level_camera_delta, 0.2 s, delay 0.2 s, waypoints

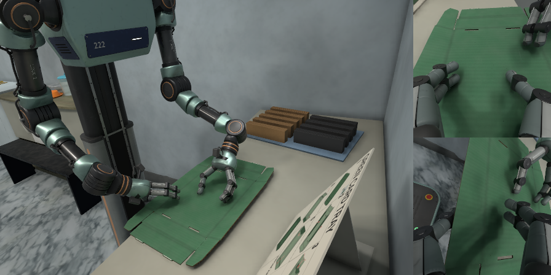R -182 539 698, 67 64 38, 74 -55 -39, 72, tips 0 -45 146, 12 44 147, -12 44 147. L -30 526 682, -43 60 -68, -80 9 59, 77, tips 0 48 145, 12 -45 146, -12 -45 147. Base. Camera 547, -4 43 90, 100 9 0

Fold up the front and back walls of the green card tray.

R507476497500501501500t500501499i500500500m500500500 L498514502502500499499t500497501i500501500m500498501 B500500500
